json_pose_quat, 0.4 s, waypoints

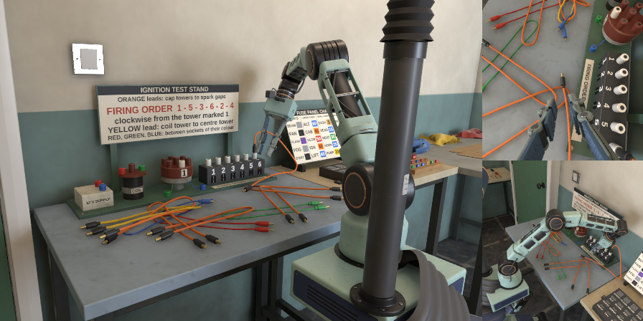R 555 -136 132, -5 45 -89, 87 45 18, 24. Base. Camera -398 655 387, 79 -57 -23, -58 -81 2
{"arm": {"position": [0.555, -0.136, 0.132], "rotation": [0.140, -0.489, -0.840, -0.188], "gripper": 0.024}, "base": [0.000, 0.000, 0.000]}

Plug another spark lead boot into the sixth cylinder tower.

{"arm": {"position": [0.566, -0.119, 0.085], "rotation": [0.234, -0.546, -0.787, -0.164]}}
